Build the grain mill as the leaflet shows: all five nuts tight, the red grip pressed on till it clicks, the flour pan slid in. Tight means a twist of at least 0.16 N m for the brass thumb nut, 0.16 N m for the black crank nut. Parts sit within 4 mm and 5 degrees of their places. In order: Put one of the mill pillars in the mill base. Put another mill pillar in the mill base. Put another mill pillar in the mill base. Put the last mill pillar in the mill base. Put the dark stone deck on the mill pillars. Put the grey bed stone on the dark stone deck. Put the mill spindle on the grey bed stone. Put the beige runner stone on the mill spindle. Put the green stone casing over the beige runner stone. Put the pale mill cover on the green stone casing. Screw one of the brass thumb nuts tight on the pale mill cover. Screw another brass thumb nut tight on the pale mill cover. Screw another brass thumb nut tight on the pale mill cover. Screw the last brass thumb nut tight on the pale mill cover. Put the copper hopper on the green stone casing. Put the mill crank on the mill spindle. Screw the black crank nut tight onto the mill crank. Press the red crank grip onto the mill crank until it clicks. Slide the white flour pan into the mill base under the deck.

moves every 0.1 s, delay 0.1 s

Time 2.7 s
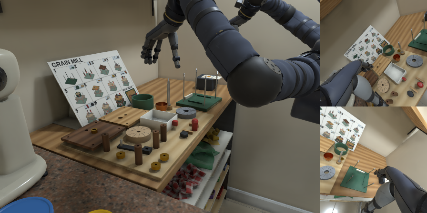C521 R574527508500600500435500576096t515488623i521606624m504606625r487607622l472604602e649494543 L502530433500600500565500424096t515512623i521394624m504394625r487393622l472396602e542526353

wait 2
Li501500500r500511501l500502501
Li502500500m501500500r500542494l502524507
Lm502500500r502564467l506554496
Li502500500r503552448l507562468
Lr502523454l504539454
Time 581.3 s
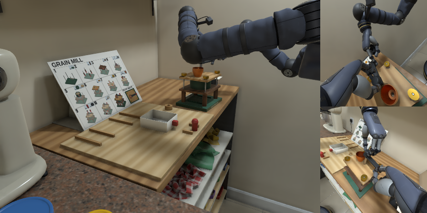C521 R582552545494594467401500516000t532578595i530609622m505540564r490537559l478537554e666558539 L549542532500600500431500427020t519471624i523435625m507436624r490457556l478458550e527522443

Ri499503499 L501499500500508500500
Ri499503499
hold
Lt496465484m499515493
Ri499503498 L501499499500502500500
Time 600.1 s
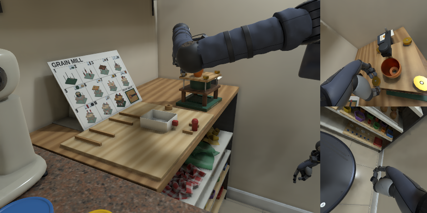C521 R694704498524593471440537571000t532578595i529610621m505540564r490537559l478537554e717577473 L527559525500600500494500400031t515477624i523431625m506430625r490460566l479461560e522525423

L501500499500486500500t500499500
L500500500500490500500
L500500500500493500500
hold
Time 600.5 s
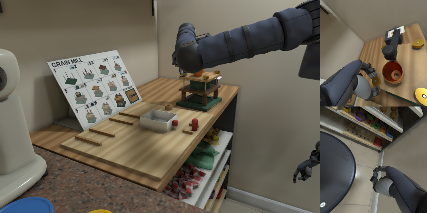C521 R694704498524593472440537571000t532578595i529610621m505540564r490537559l478537554e717577473 L527559525500600500513500401031t515476624i523431625m506430625r490460566l479461560e522525422

hold
hold
Lt500492500i500507500m500509500
Lt500496499i500501500m500502499
Lt502484496i499507498m500508497r500500498l500500498
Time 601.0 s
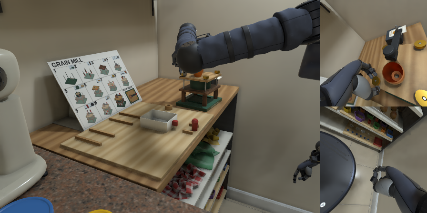C521 R694704498524593472440537571000t532578595i529610621m505540564r490537559l478537554e717577473 L527559525500600500514500401024t515473624i524433625m506434626r490460566l479461560e522525422

Lt503473489i498513495m499512494r500500497
Lt504464483i498519493m499517492l501500497
Lt504466484m499514493r500500497l501499497
Lt504466484i497520493m500515493r500500497
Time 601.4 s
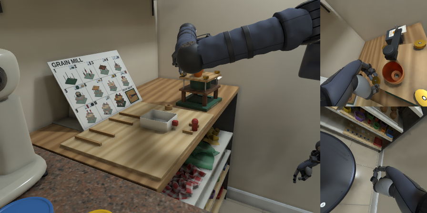C521 R694704498524593472440537571000t532578595i529610621m505540564r490537559l478537554e717577473 L527559524500600500514500401018t515468623i524434624m505438624r490460563l479461557e522525422

Ll501499498
Lr500500497l500500498
Lm500514494l500500498
hold
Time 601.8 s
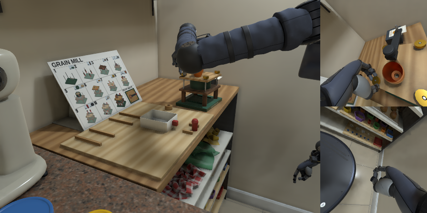C521 R694704498524593472440537571000t532578595i529610621m505540564r490537559l478537554e717577473 L527559524500600500514500401018t515469623i523434625m505438624r490460560l479460554e522525422

Lr500499498l500499498
hold
L500500501500503500500
L500500501500509500500t503466484r499499498l500499499
L500500501500514500500
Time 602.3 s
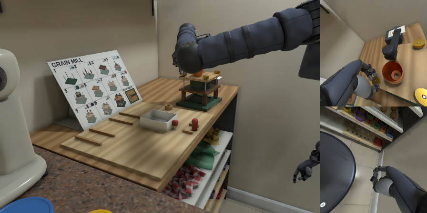C521 R694704498524593472440537571000t532578595i529610621m505540564r490537559l478537554e717577473 L527559524500600500511500401017t516469623i523434625m504438624r490459558l479459552e522525422

L500500501500516500500
L500500501500516500500i498520493r500498499
L500500501500516500500
L501500501500514500500t497466484
